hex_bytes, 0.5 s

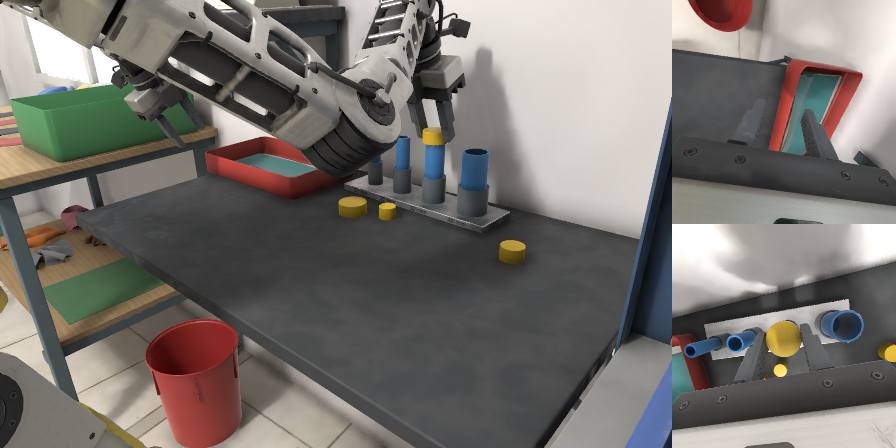R 150 201 802, 27 93 27, 72 0 -70, 39. L -301 229 984, 33 88 34, 62 -47 63, 45. Base. Camera 335, -2 41 91, 100 4 0

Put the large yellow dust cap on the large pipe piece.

7BB7FD8B5800800800B81800800800800800800979800800800
